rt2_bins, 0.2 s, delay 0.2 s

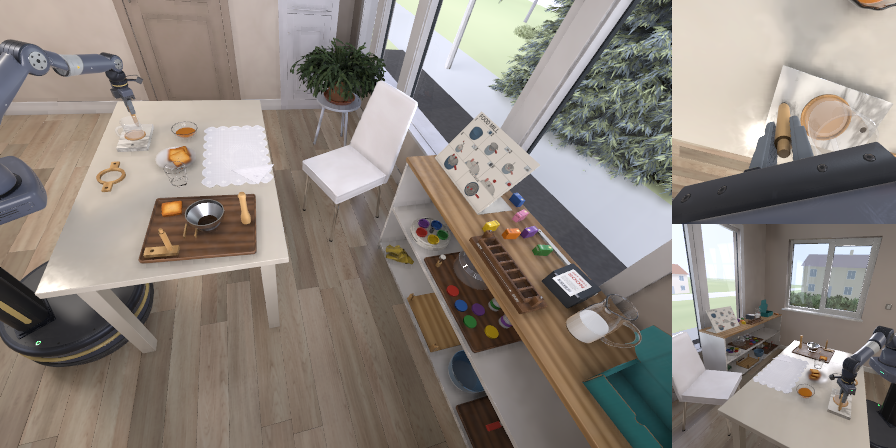R 629 336 110, 0 0 -100, 6 -100 0, 18. Base. Camera 278 -1300 942, 53 40 -74, 69 -71 11

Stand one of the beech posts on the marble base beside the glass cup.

0 129 128 124 128 128 128 234 128 128 128
